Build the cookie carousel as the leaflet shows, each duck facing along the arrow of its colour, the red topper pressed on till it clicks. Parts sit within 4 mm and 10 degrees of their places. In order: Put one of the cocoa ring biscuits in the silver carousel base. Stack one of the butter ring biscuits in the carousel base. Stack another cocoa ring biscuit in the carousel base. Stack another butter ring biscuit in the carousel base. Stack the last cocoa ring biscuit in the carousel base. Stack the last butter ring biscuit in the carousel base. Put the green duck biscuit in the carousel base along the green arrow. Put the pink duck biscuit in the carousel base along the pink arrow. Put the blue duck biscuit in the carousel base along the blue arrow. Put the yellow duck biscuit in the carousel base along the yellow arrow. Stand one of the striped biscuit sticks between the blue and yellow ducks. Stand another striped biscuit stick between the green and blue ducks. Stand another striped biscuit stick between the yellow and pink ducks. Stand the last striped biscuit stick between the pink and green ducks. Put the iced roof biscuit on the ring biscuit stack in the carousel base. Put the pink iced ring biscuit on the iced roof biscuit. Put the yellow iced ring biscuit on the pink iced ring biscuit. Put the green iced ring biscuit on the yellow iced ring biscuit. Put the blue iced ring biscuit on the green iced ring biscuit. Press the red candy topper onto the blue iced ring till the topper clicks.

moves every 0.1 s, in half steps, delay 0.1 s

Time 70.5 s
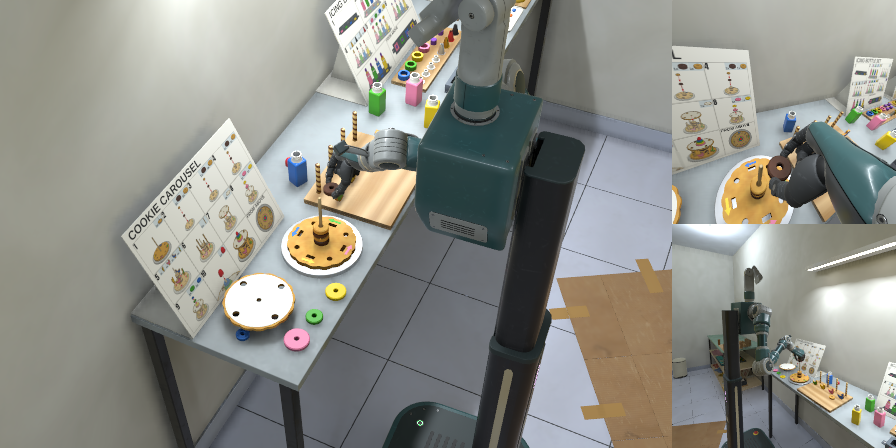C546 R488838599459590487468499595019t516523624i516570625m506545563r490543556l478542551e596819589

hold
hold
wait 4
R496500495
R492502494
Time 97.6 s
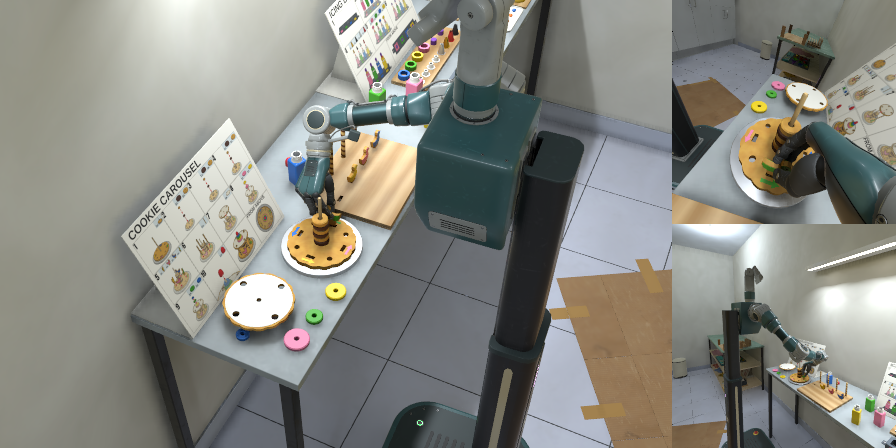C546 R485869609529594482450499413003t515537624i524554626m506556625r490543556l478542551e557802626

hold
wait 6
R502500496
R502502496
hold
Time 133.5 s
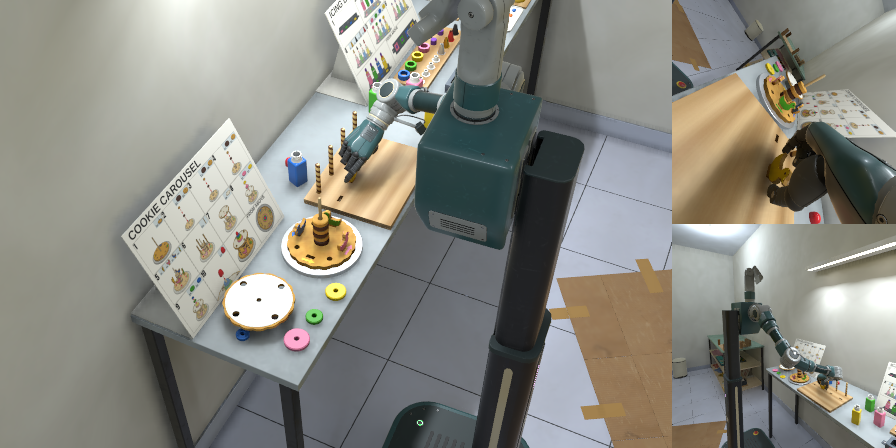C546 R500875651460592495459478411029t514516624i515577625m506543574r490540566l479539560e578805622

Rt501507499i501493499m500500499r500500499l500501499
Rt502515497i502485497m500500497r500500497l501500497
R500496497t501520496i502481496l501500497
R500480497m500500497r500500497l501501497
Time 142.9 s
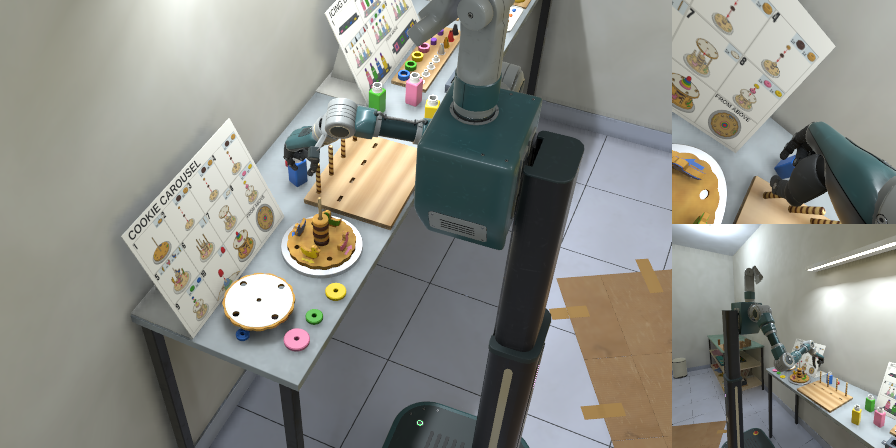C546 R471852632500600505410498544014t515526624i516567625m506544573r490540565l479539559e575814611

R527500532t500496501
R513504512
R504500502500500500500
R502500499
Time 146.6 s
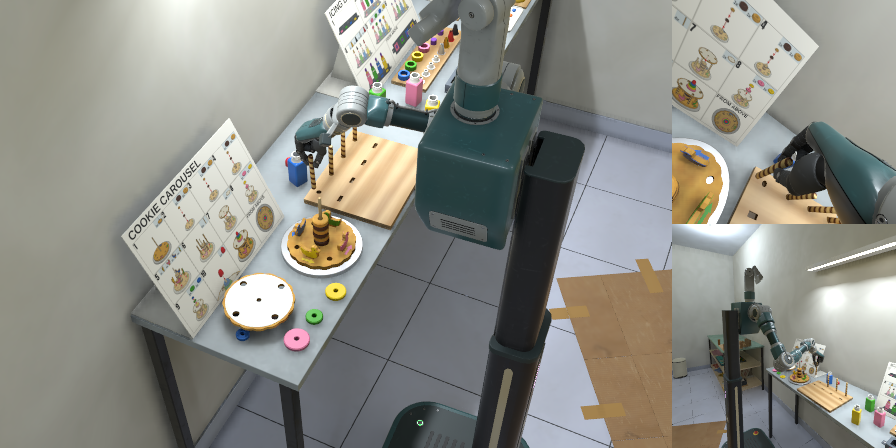C546 R475846628500600501410499544000t515538624i516558625m506544567r491540559l479539553e579813612

R479486405t503517494m500500497r500501498
R478496403
R478506403m500501498r500501499l500501499
R480518406
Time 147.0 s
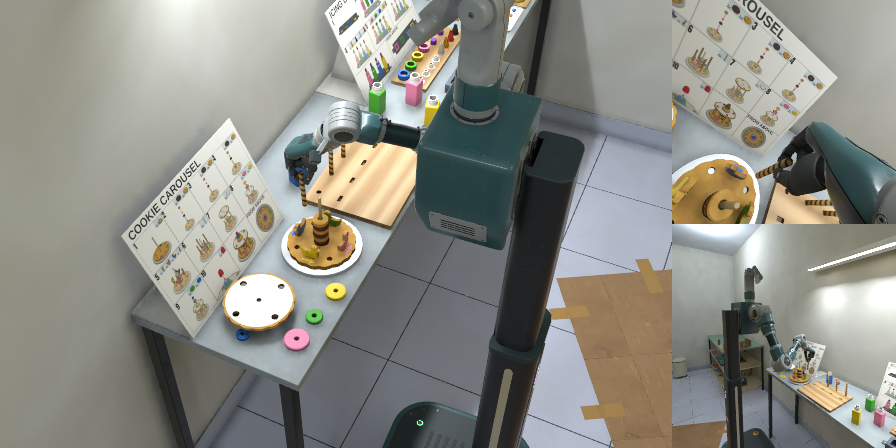C546 R470842608500600501410500544000t515538624i516559625m506544564r490541557l479540552e571819604

R485538424
R489554447r499502499l500501500
R495552473
R499538490
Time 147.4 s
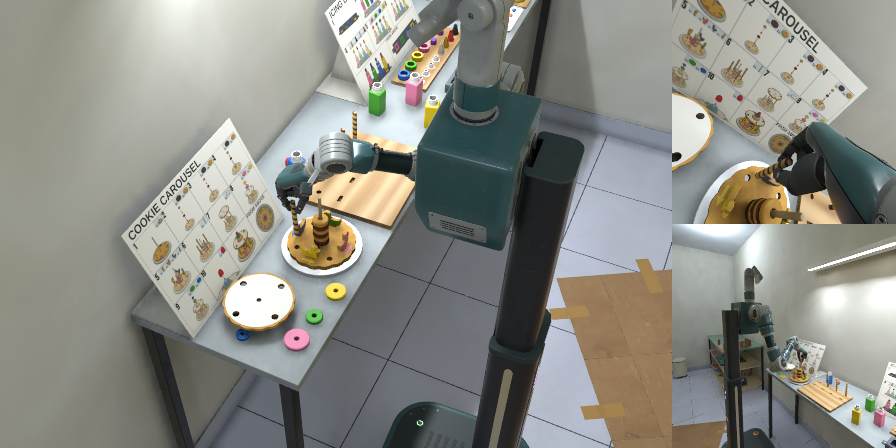C546 R466850592500600501410500544000t515538624i516559625m506545562r490542556l478541551e568823594

R502520496
hold
R500500497
hold
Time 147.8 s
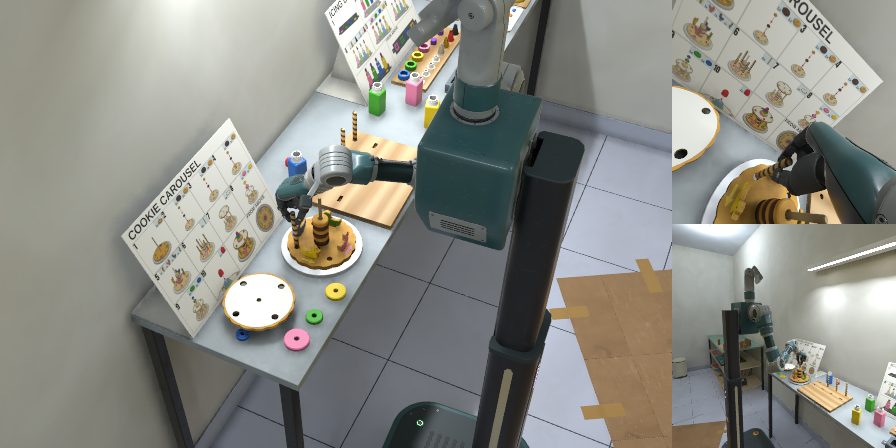C546 R466856591500600500410500544000t515538624i516559625m506545562r489543556l478542551e569824593

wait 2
R503500497501500504500
R506502498502500506500
R507502496504500505500
R506502498504500505500
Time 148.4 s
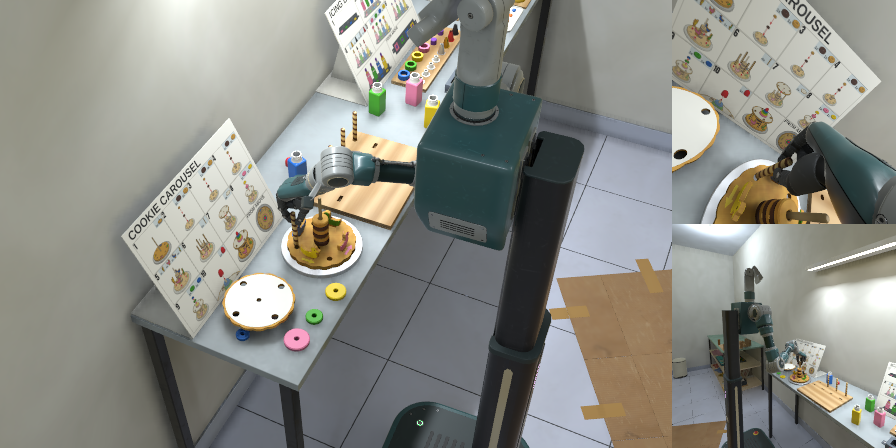C546 R466856591498600501410498544000t515538624i516559625m506545562r489543556l478542551e570824592

R503504497
R503504497
hold
R502502499
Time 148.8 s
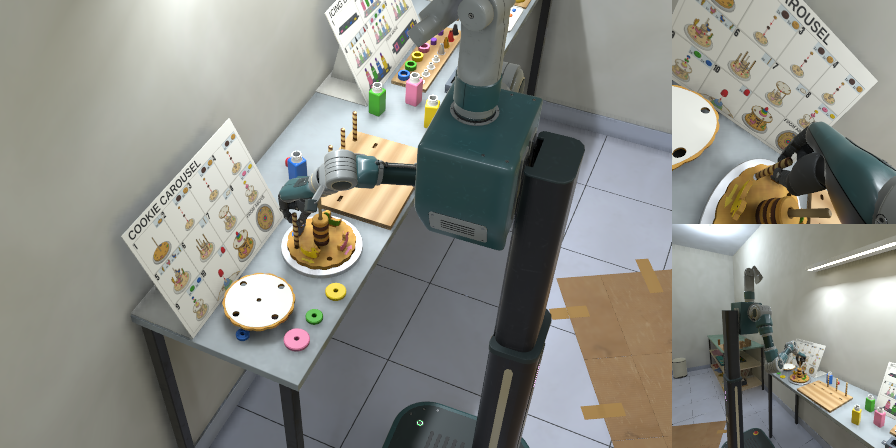C546 R467857591496600503410495544000t515538624i516559625m506545562r489543556l478542551e572824592

Rt504517494
hold
hold
hold
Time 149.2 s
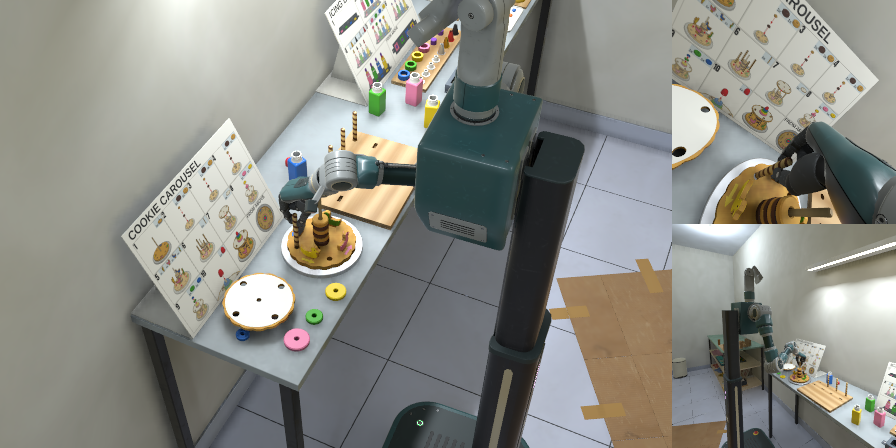C546 R467857591496600503410495544000t516538624i516559625m506545562r489543556l478542551e572824592

hold
hold
hold
R500500497
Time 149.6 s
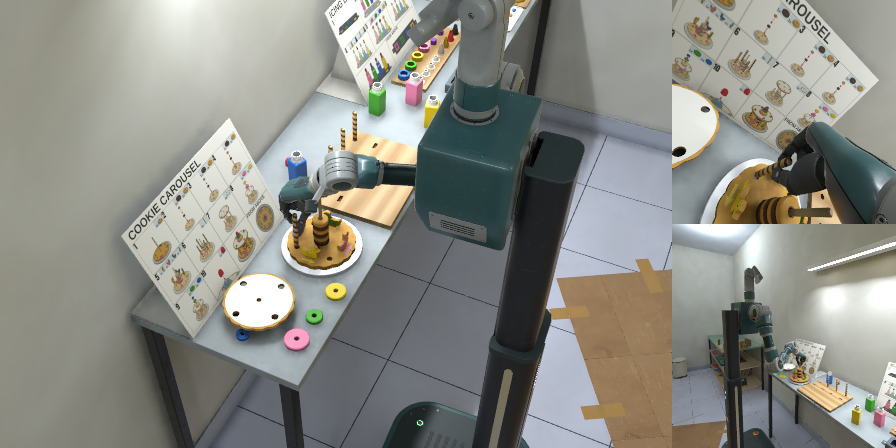C546 R467857591496600503410495544000t517538624i516559625m506545562r489543556l478542551e572824592

R502502496
R502504496
R502504499
R502506499t500512496i501489496
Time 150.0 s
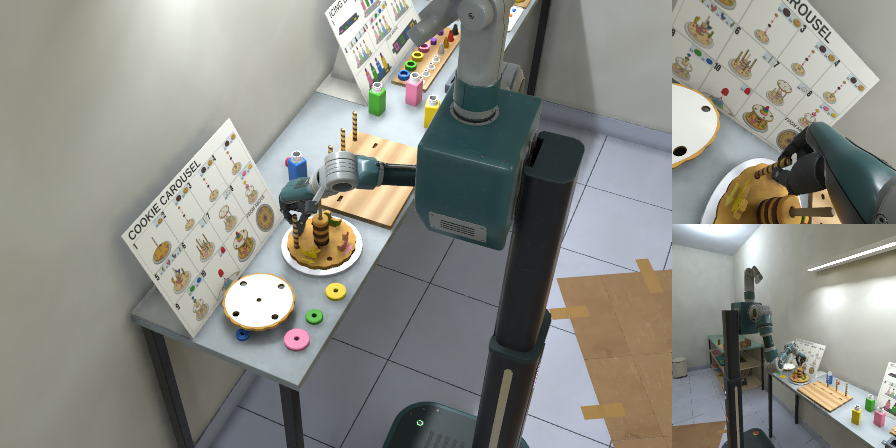C546 R467858591496600503410495544000t518538624i516559625m506545562r489543556l478542551e572824592

R500506497t499507498i500493498
R500508497
R500498497t500509497i501491497
hold
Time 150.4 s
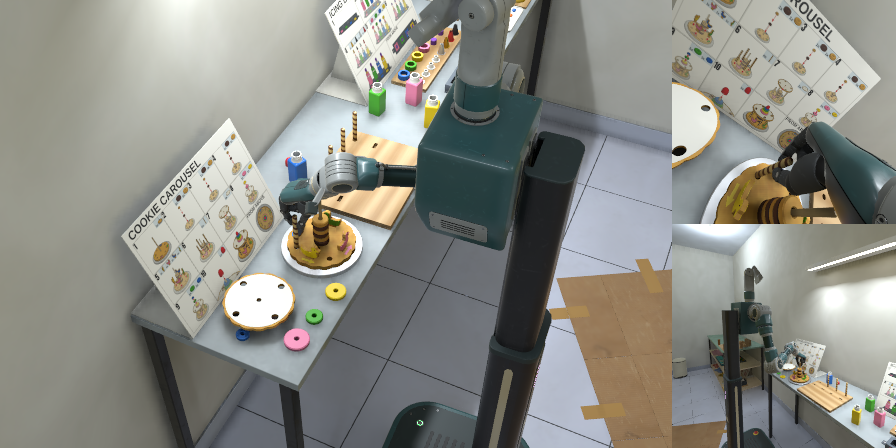C546 R467859591495600503410495544000t516537624i516559625m506545562r489543556l478542551e572824592

hold
R502500499
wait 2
Rt500508498i501492498
R502500496m500500501
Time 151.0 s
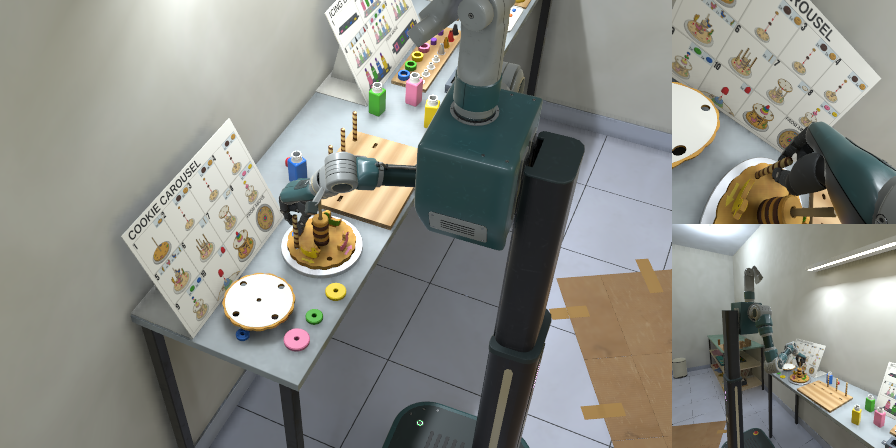C546 R467858591496600503410495544000t516537624i516559625m506545562r489543556l478542551e573824592

R502502496r500500501
hold
R500502497
R500502497
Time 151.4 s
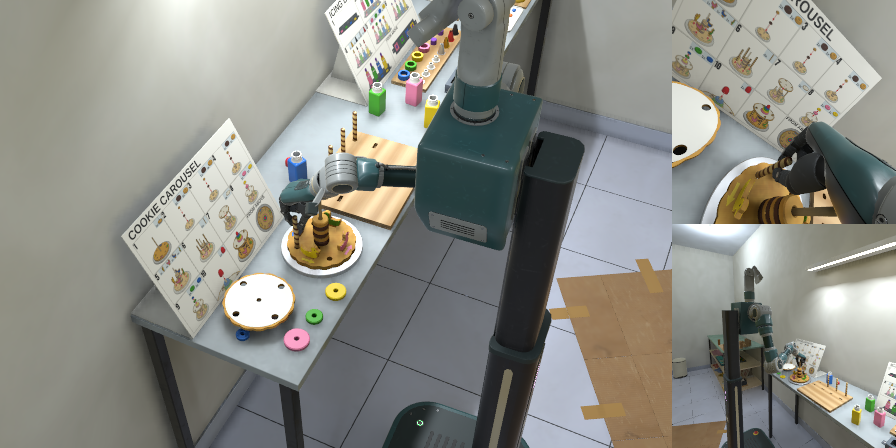C546 R467859591496600503410495544000t516537625i516559626m507545563r490543557l478542551e573824591

R500502497
R502502499
R502502499
R502502499
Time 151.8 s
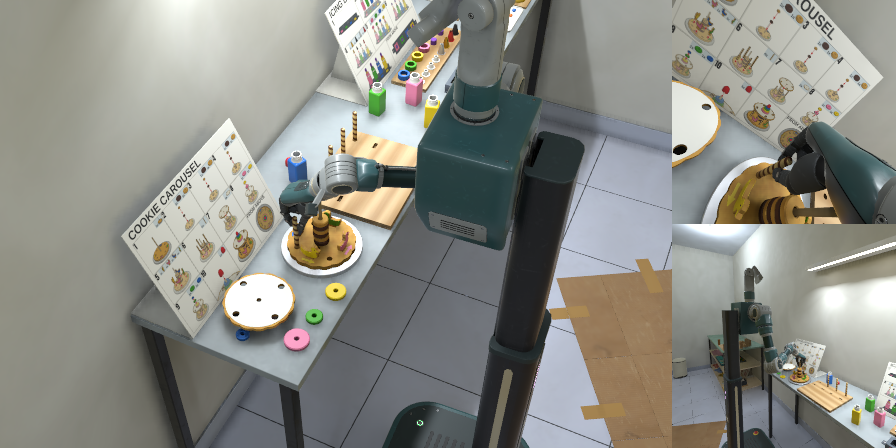C546 R467860591496600503410495544000t516537625i516559626m507545563r490543557l478542551e573824591

R500502497
R500502497
R500502497
R500502497
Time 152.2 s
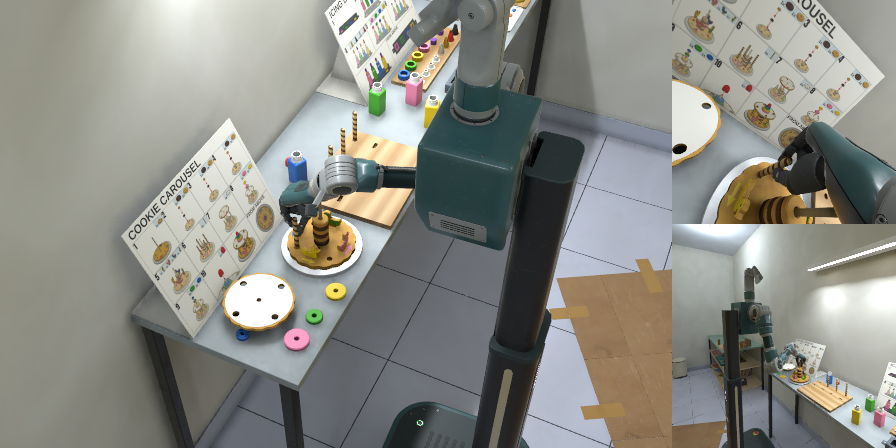C546 R467860591496600503410495544000t516537625i516559626m507545563r490543557l478542551e573824591

hold
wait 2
Rt500504499i501496499
Rt500501500i500499500
Rt500499500i500501500
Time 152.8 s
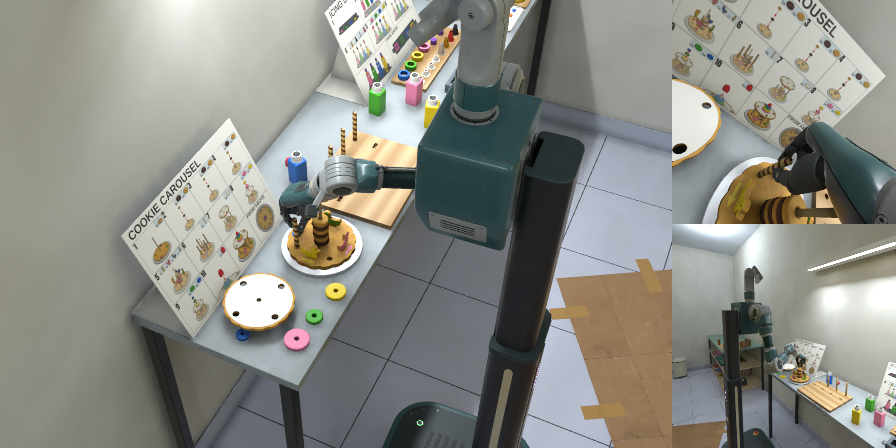C546 R467861591496600503410495544000t516537625i516559626m507545563r490543557l478542551e573824591

Rt500498500i500502500
Rt500498500i500502500
Rt500497500i499503500
Rt500491499i499507499m500498503r500498503l501498502
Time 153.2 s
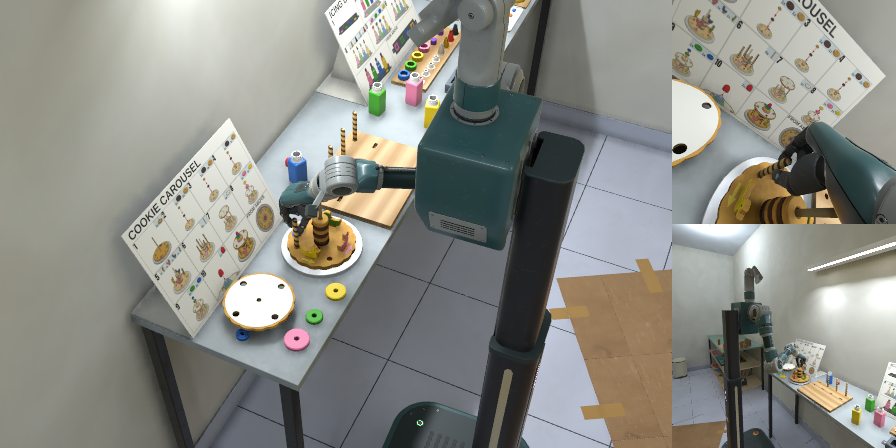C546 R467861591496600503410495544003t516535625i516562626m507545563r490543557l478542551e573824591

Rt499491499m500500504r500499504l500499502
Rm500499507r500498506l501498505
Rm500500504r500500504l500500504
Rr500501503l500499502
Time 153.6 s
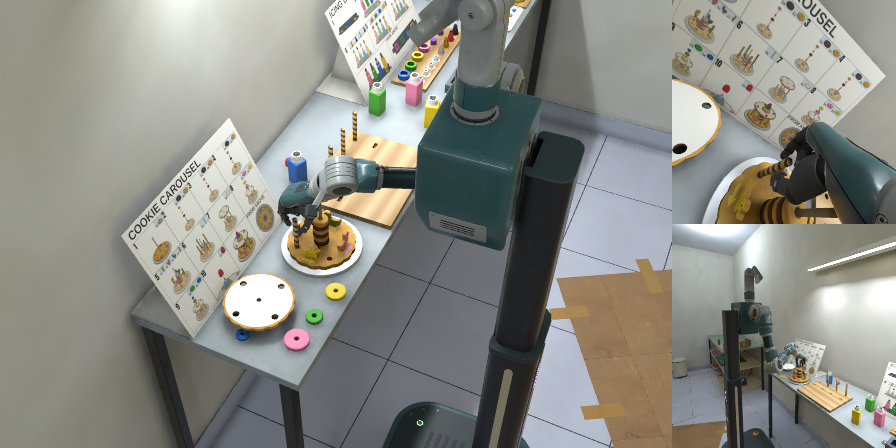C546 R467861591496600503410495544015t515526624i515568625m507544568r490541561l478540554e573824591

Rm500500502r500500502l500500502
R503490497
R503472497m500500502
R501448502t500498500i500501500m500500502r500499501l501500502
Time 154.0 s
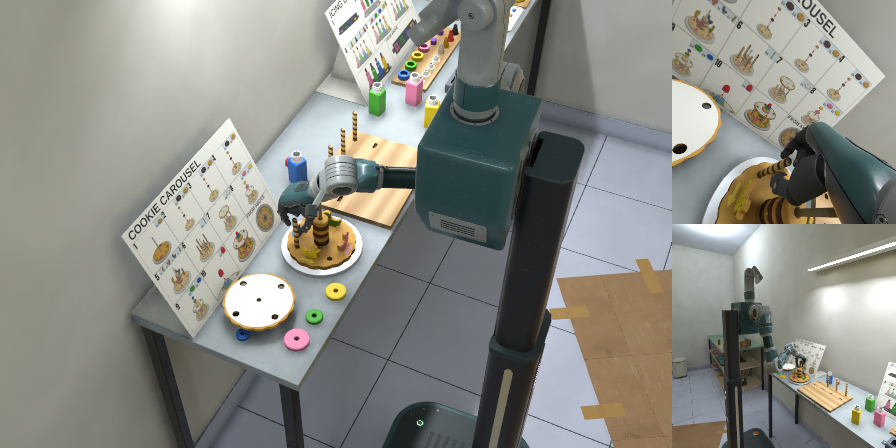C546 R467860591496600503410495544016t515525624i515569625m507543571r490541564l478540557e573824591

R502426509500498500500m499500502
R507416520500494500500m499500502r500499501
R513414536499492498500r500500501
R517428557499492498500m500500501
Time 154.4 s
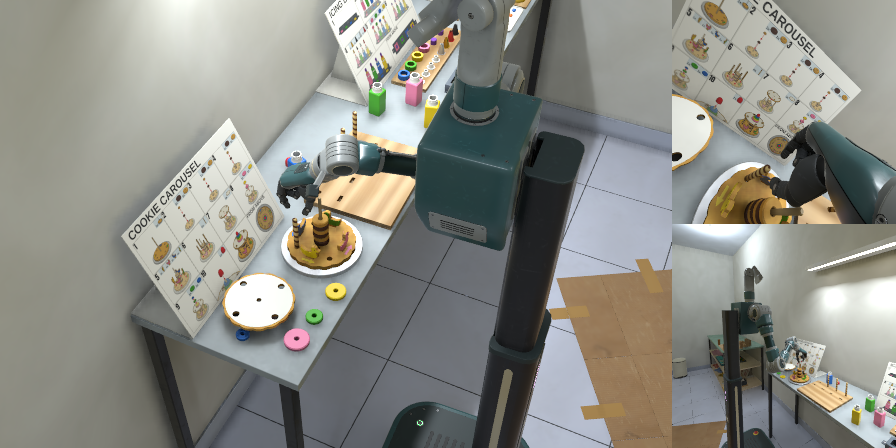C546 R467845593495600503410495542018t515524624i515570625m506543573r490540565l479540559e571823596

R521448574500490497500
R526468586500490497500
R527482590499492498500
R527494593499492498500
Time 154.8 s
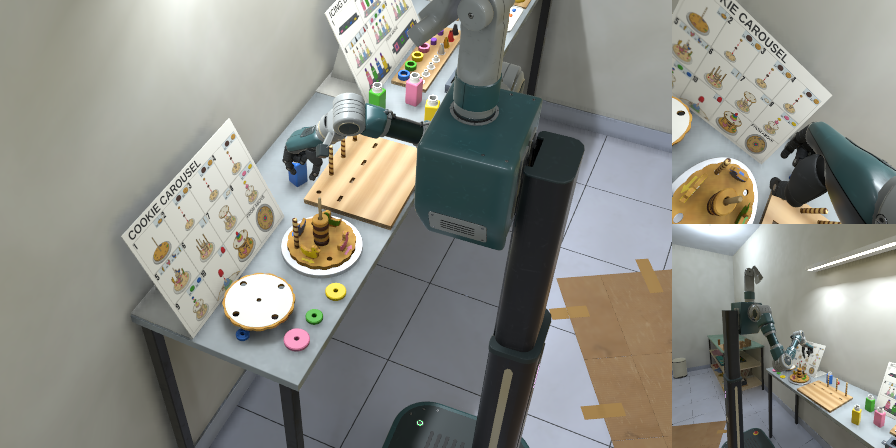C546 R472834609497600502407496536018t515524624i515570625m506543574r490540566l479540559e573816608

R527500593499490498500
R527510593499490498500
R527520590502492499500
R524532587502492499500
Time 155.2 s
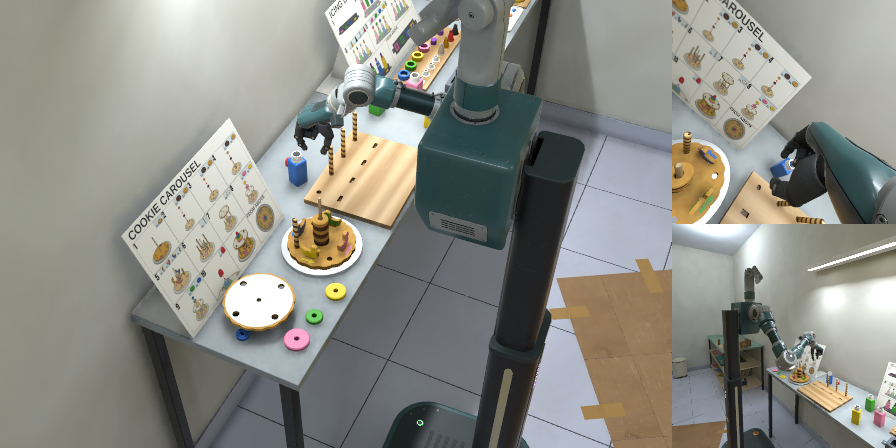C546 R478834630498600500404498529018t515524624i515570625m506543574r490540566l479540559e582807618

R524544580500492497500
R521552574499492498500
R520556567500492500500
R517548551500494500500
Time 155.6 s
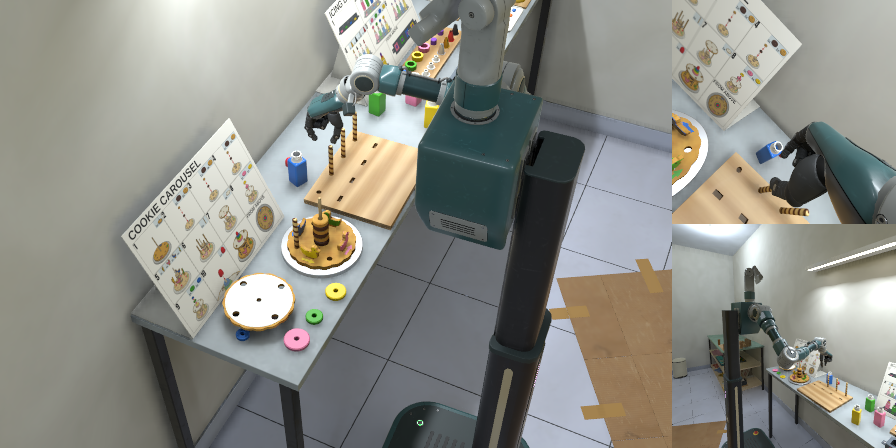C546 R483843649500600500403500523018t515524624i515570625m506543574r490540566l479540559e586802623

R510536531502496499500
R505520515
R503508503
R502502499
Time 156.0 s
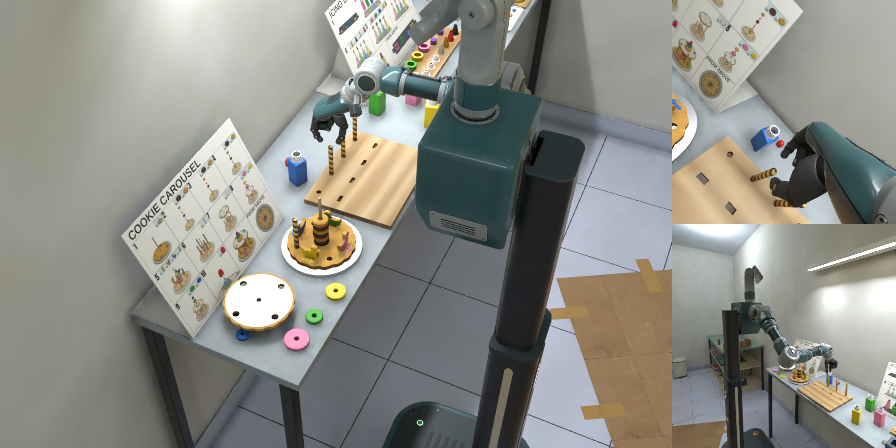C546 R485852657500600500402500519018t515524624i515570625m506543574r490540566l479540559e586801624

hold
hold
hold
R503510497
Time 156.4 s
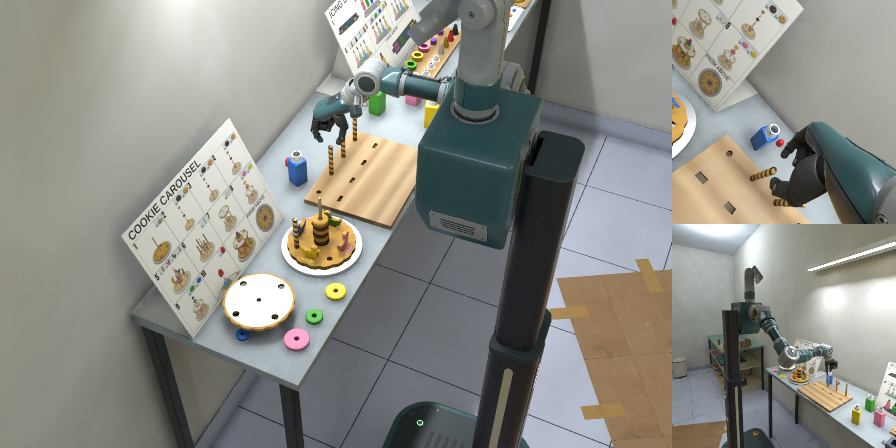C546 R485852657500600500402500520018t515524624i515570625m506543574r490540566l479540559e586801624

R503524497
R500538497
R500542497
R500536497
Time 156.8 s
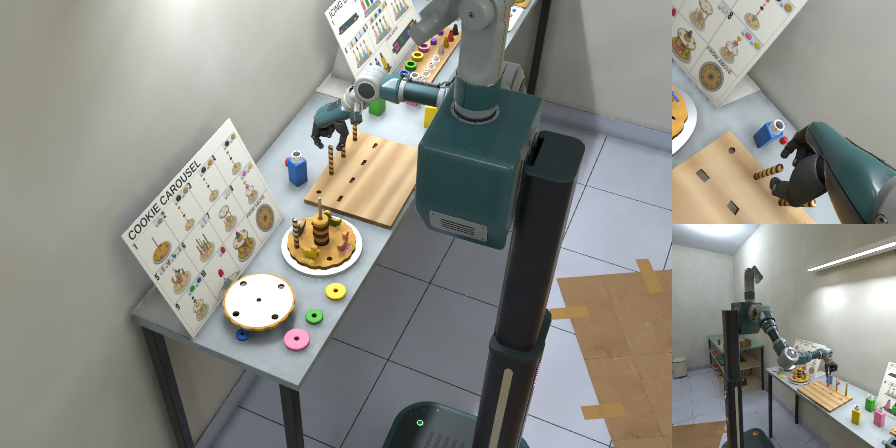C546 R485859657500600500402500520018t515524624i515570625m506543574r490540566l479540559e585803622

R503524497
R500512497
hold
hold
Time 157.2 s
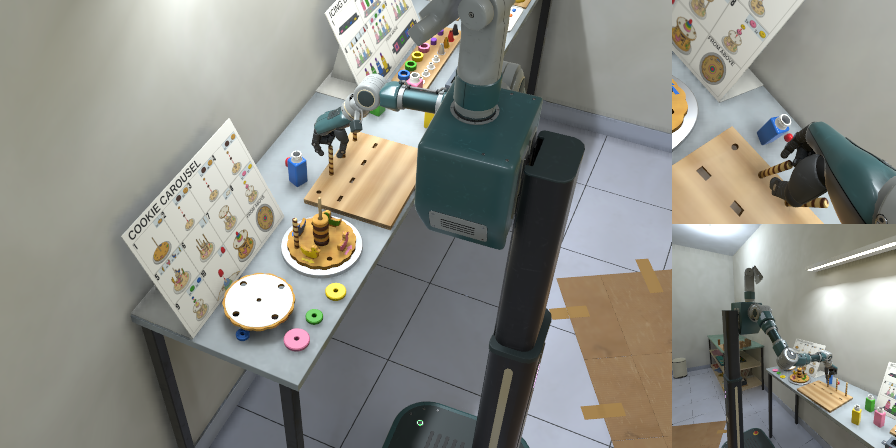C546 R485864657500600500402500520018t515524624i515570625m506543574r490540566l479540559e584805621

Rt500502500i500498500
Rt500504500i500496500
R503498497
Rt500504500i500496500
Rt500503500i500496500
Rt500503500i500496500
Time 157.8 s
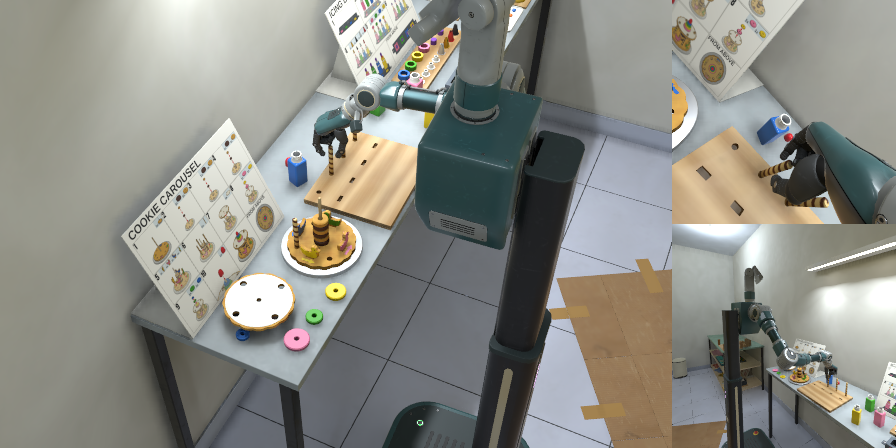C546 R486864657500600500402500520012t515528624i515567625m506543574r490540566l479540559e584805621

Rt500503500i500496500
Rt500503500i500495500
Rt500503500
Rt500503500i501495500
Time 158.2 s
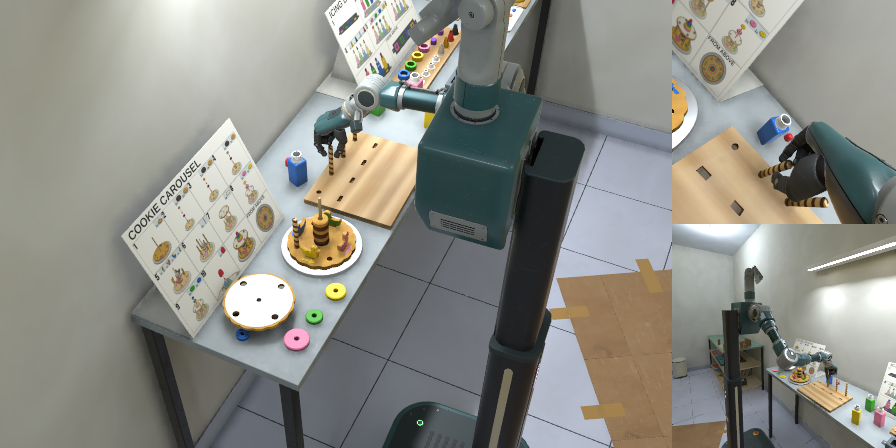C546 R486863658500600500402500520006t515531624i515562625m506543574r490540566l479540559e584805621

Rt500503500i501495500
Rt500504500i501495500
Rt500502499i500497499
Rt500509497i501491496m500500498r500500498l500500498
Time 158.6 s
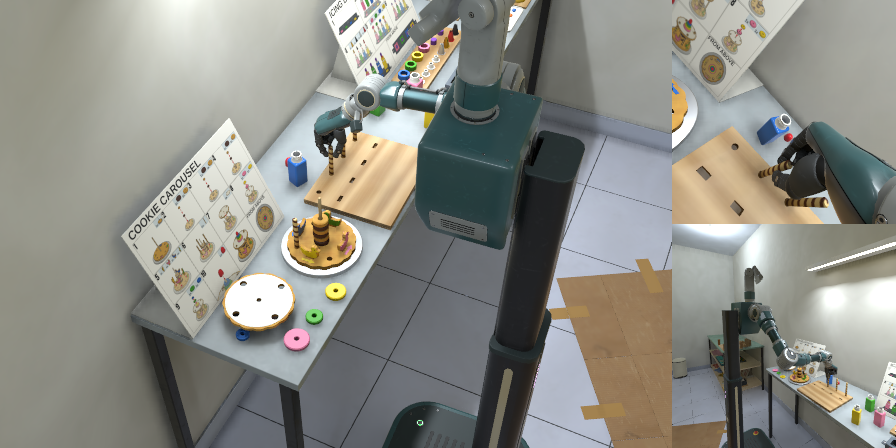C546 R486863658500600500402500520002t515533624i516557626m506543574r490540566l479540559e584805621

Rt501515495i502485494m500500497r500500497
R500498497t502516495i503485494m500500497r500500497l501500497
R500494497t502517494i503485494m500500497r500500497
R500480497m500500497r500500497l501501498
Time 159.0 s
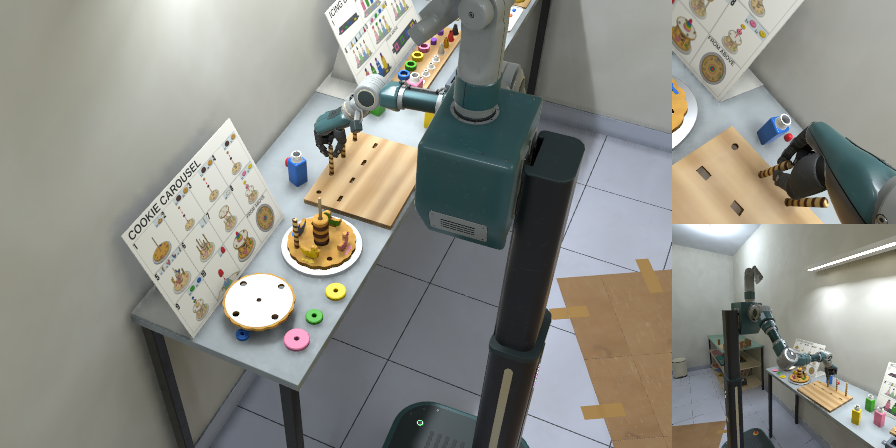C546 R485863658500600500402500520000t515535624i516556625m506543572r490540563l479540557e584805621

R501466492m500500497r500500497l500500498
R497458471i502484494m500500497r500500497l500500498
R490456445
R485466424t502515495m500500497r500501497l500501498
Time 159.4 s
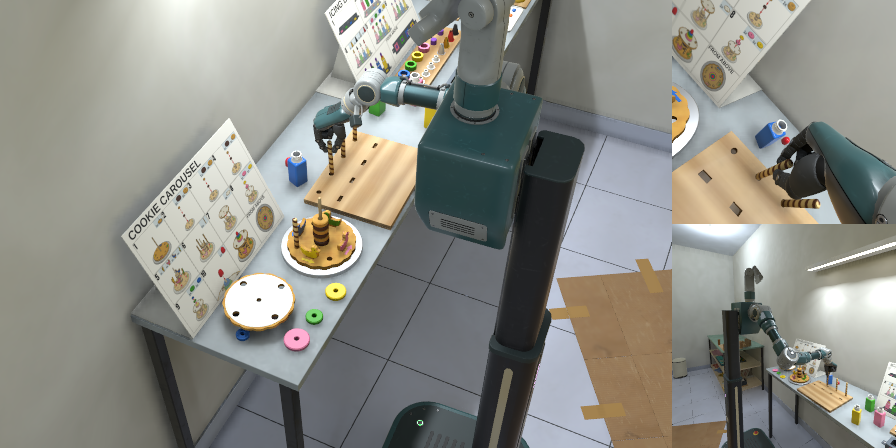C546 R485857655500600500402500520000t515535624i517556625m506544568r490540560l479540554e585803622

R483482409
R482488405t503515495i501484493m500500497l500501498
R482488405
R482488405m500501498r500501499
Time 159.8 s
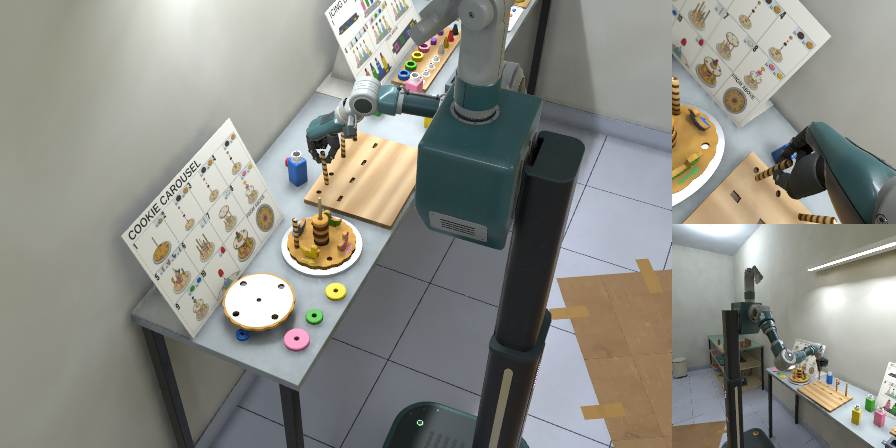C546 R481852637500600501402500520000t515536624i517556626m506544565r490541557l478541552e586807617

R482490408e484532463
R483498412
R485508421r499501499l500501499
R490516448
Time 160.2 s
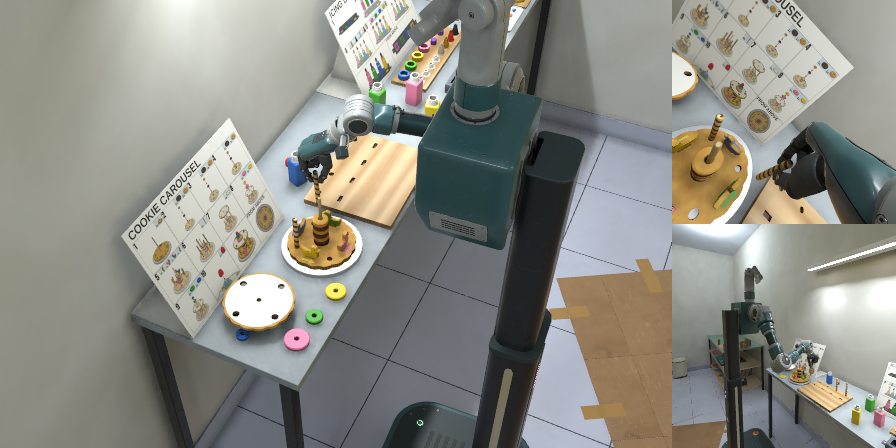C546 R477851617500600500402500520000t515535624i516556625m506545563r490542557l478541552e583814609

R496522474
R499518490
R500506494
hold
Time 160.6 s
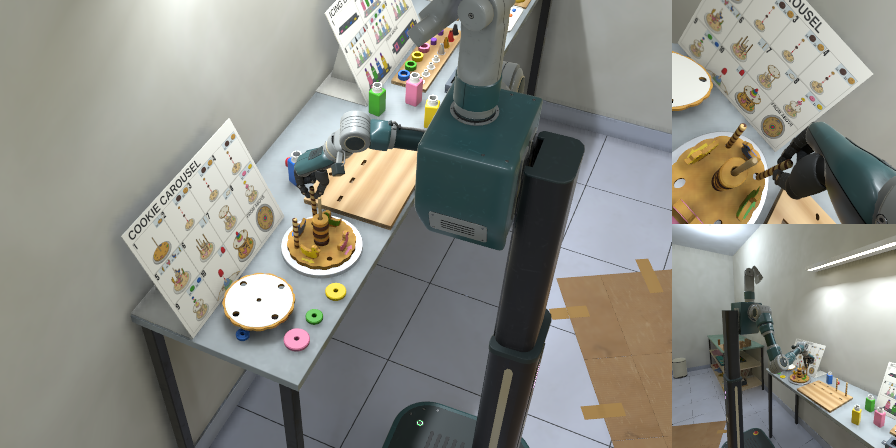C546 R476855610500600500402500520000t515535624i516556625m506545563r490542556l478542551e581817605

hold
hold
R502502499500500503500
R502504499500500506500
R503504497500500506500
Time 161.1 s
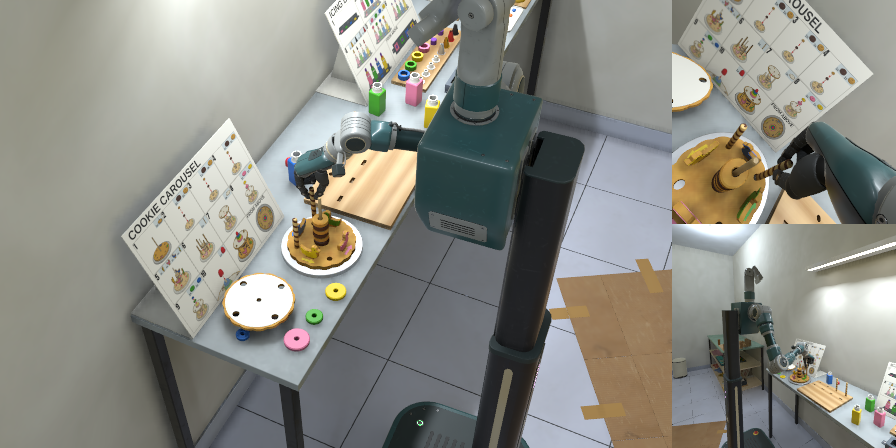C546 R475855610499600500402499520000t515535624i516556625m506545563r490542556l478542551e582817605

R502504499500500506500
R502506499
R500508497
R500506497501500502500
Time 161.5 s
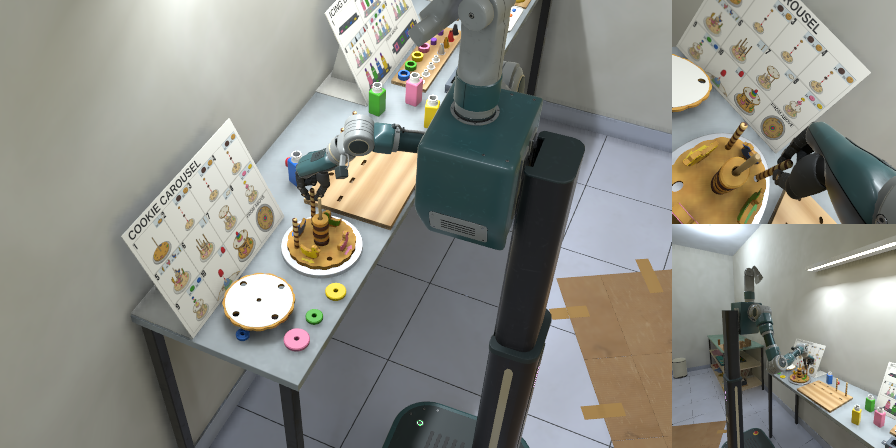C546 R476856610496600500402496520000t516535624i516556625m506545563r490542556l478542551e584817604

hold
hold
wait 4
R503500497
R503502497
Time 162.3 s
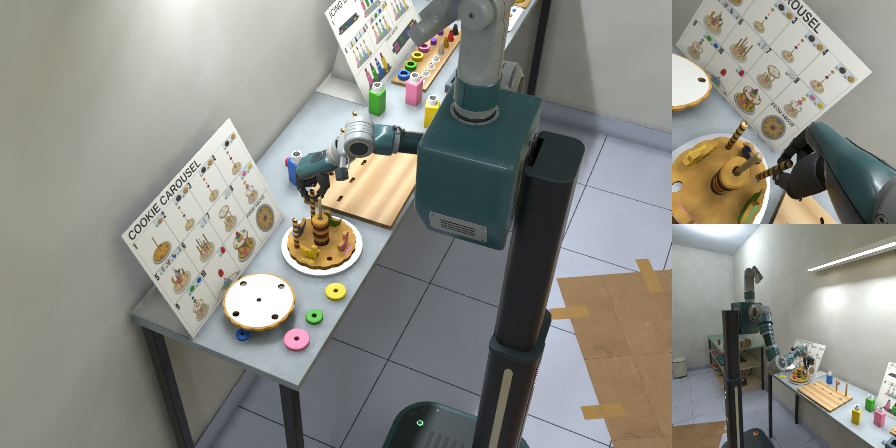C546 R475857610495600500402495520000t516535624i516556625m506545563r490542556l478542551e584817604

R503502497
R502504499
R502504499
R500504497
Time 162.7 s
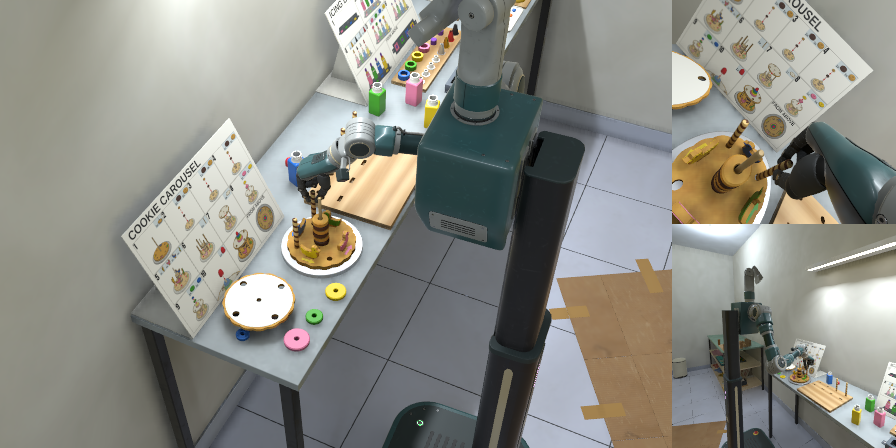C546 R476858611495600500402495520000t516535624i516556625m506545563r490542556l478542551e584817603

R502504496
R500506497
R500508497
R500508497
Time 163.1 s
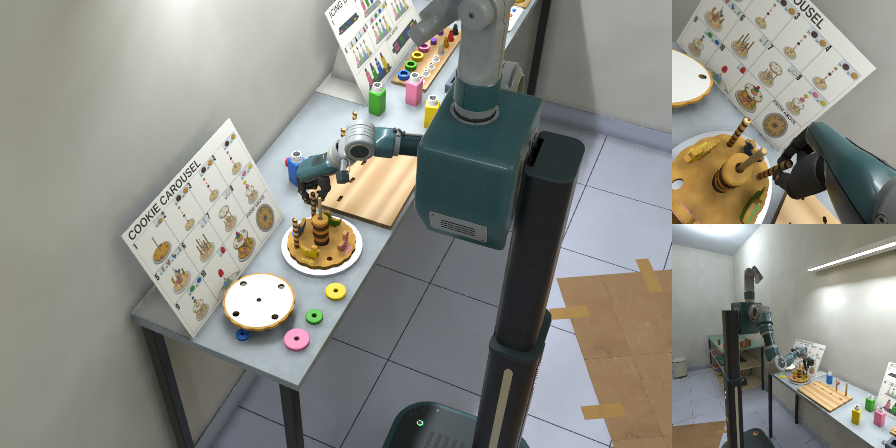C546 R476860610495600500402495520000t516535624i516556625m506545563r490542556l478542551e584817603

R502506499
R502504499
R500504497
R500504497
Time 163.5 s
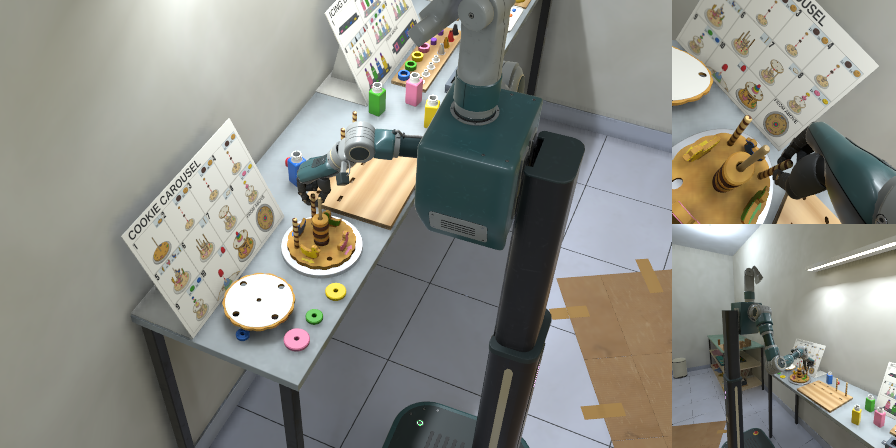C546 R476861611495600500402495520000t516535624i516556625m506545563r490542556l478542551e584817603

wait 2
R502500496t502512496i502489496
Rt501504499i501496499
Rt500499500i500501500
Rt500498500
Rt500498500i499501500
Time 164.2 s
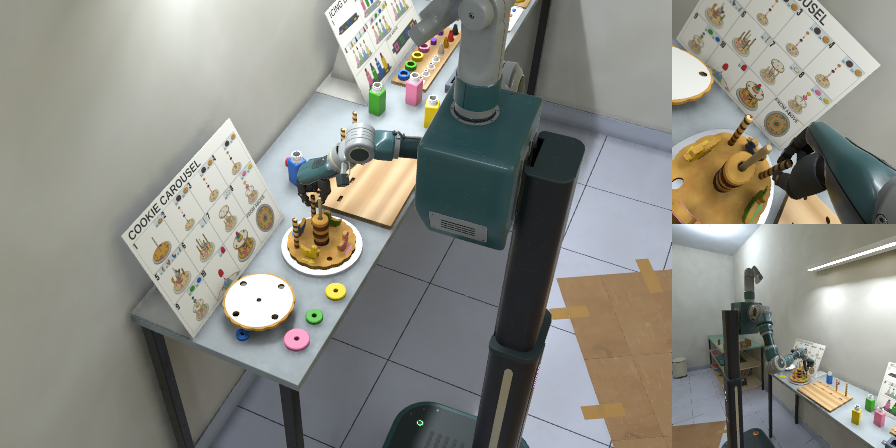C546 R476861610495600500402495520002t516534624i516557626m506545563r490542556l478542551e584817602

Rt500498500i499502500
Rt500495500i499507500m500500502r500499502l500499501
Rt500492500i499510500r501497503l501498504
Rt500495500m500499507r500499506l500499503
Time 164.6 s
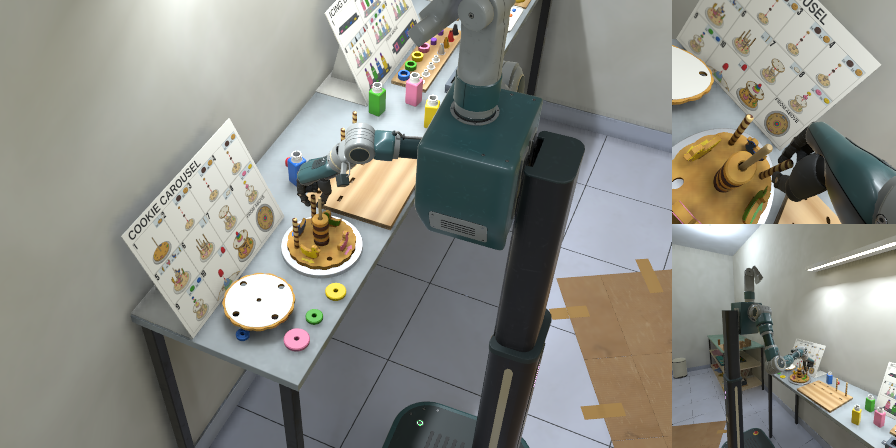C546 R476862610495600500402495520007t515531624i516560626m506545563r490542556l478542551e584818602

Rm500499504r500499504l501498505
Rm500498505l500500503
Rm500499504r500501504l500500503
R502496499l500500502
